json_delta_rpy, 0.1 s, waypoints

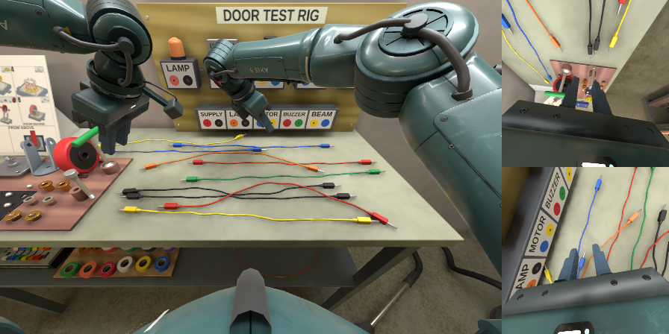R 583 -46 105, 27 -51 -82, -88 -47 0, 27. L 408 274 152, 7 52 -85, -99 14 0, 24. Base. Head 0 40. Camera 114 0 336, 77 0 -64, 0 -100 0

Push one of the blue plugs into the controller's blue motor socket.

{"right": {"position": {"x": 13.2, "y": 16.9, "z": -20.5}, "rotation": {"roll": 0.0, "pitch": 0.1, "yaw": -0.7}}, "left": {"position": {"x": 7.0, "y": 30.4, "z": -7.5}, "rotation": {"roll": 3.0, "pitch": -0.1, "yaw": 7.5}}, "base": {"forward": 0.1, "left": -0.1, "turn_left": 0.0}, "head": {"pan": -0.1, "tilt": 0.0}}
